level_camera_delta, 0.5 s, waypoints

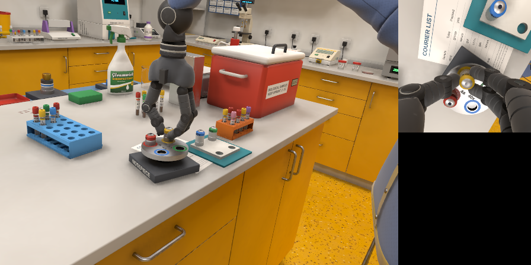R -47 294 768, 1 100 0, 93 -1 -36, 12, tips 0 -18 176, 15 17 177, -15 17 177. Base. Camera 380, 4 36 93, 99 -10 0

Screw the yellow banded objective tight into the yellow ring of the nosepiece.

R504500500501611500488t500514494i500490496m500491497 B500500500
